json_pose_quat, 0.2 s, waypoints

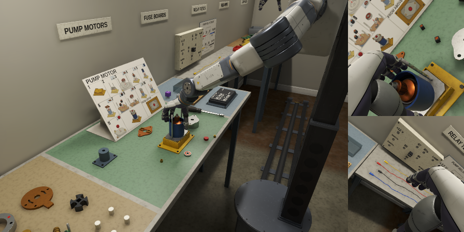R 305 -469 494, 0 0 -100, 100 0 0, 96, tips 15 -12 123, 21 106 124, 4 106 125, -13 107 122, -28 104 102. L 436 442 99, 0 2 -100, -95 32 0, 85, tips 15 2 124, 21 -98 126, 4 -98 126, -12 -93 122, -28 -93 107. Camera 5 1210 608, 44 -76 -48, -86 -51 0
{"right": {"position": [0.305, -0.469, 0.494], "rotation": [0.000, 0.707, 0.707, 0.000], "gripper": 0.096, "thumb": [0.015, -0.012, 0.123], "index": [0.021, 0.106, 0.124], "middle": [0.004, 0.106, 0.125], "ring": [-0.013, 0.107, 0.122], "little": [-0.028, 0.104, 0.102]}, "left": {"position": [0.436, 0.442, 0.099], "rotation": [0.005, -0.583, 0.812, 0.006], "gripper": 0.085, "thumb": [0.015, 0.002, 0.124], "index": [0.021, -0.098, 0.126], "middle": [0.004, -0.098, 0.126], "ring": [-0.012, -0.093, 0.122], "little": [-0.028, -0.093, 0.107]}}

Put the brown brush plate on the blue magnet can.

{"right": {"position": [0.305, -0.470, 0.494]}, "left": {"position": [0.436, 0.442, 0.101], "gripper": 0.083, "thumb": [0.015, 0.003, 0.125], "index": [0.021, -0.096, 0.126], "middle": [0.004, -0.096, 0.125], "ring": [-0.012, -0.096, 0.121], "little": [-0.028, -0.096, 0.106]}}
